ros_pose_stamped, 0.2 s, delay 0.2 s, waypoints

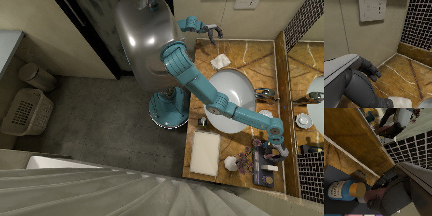R 358 -732 876, -38 -22 -90, 51 -86 0, 15, tips 15 28 124, 22 60 125, 4 55 125. L 421 32 964, 31 -61 -73, -86 -50 6, 55, tips 15 -12 125, 21 -82 126, 5 -81 125. Base. Camera -89 -622 1880, 0 36 -93, 93 -35 -13
right_pose: {position: {x: 0.3584, y: -0.7316, z: 0.8764}, orientation: {x: 0.940, y: 0.256, z: -0.217, w: 0.060}}
right_gripper: {position: 0.0151}
right_thumb: {thumb_x: 0.0150, thumb_y: 0.0275, thumb_z: 0.1240}
right_index: {index_x: 0.0219, index_y: 0.0601, index_z: 0.1253}
right_middle: {middle_x: 0.0041, middle_y: 0.0551, middle_z: 0.1250}
left_pose: {position: {x: 0.4214, y: 0.0317, z: 0.9641}, orientation: {x: 0.811, y: -0.456, z: 0.304, w: 0.205}}
left_gripper: {position: 0.0548}
left_thumb: {thumb_x: 0.0154, thumb_y: -0.0117, thumb_z: 0.1245}
left_index: {index_x: 0.0214, index_y: -0.0816, index_z: 0.1258}
left_middle: {middle_x: 0.0046, middle_y: -0.0815, middle_z: 0.1255}
base: {forward: 0.0000, left: 0.0000, turn_left: 0.000}

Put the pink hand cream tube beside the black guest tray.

right_pose: {position: {x: 0.3573, y: -0.7311, z: 0.8742}, orientation: {x: 0.945, y: 0.253, z: -0.191, w: 0.075}}
right_gripper: {position: 0.0007}
right_thumb: {thumb_x: 0.0179, thumb_y: 0.0463, thumb_z: 0.1181}
right_index: {index_x: 0.0207, index_y: 0.0475, index_z: 0.1204}
right_middle: {middle_x: 0.0045, middle_y: 0.0503, middle_z: 0.1228}
left_pose: {position: {x: 0.4206, y: 0.0313, z: 0.9643}, orientation: {x: 0.811, y: -0.456, z: 0.305, w: 0.205}}
left_gripper: {position: 0.0549}
left_thumb: {thumb_x: 0.0153, thumb_y: -0.0112, thumb_z: 0.1245}
left_index: {index_x: 0.0214, index_y: -0.0817, index_z: 0.1258}
base: {forward: -0.0001, left: 0.0002, turn_left: 0.001}
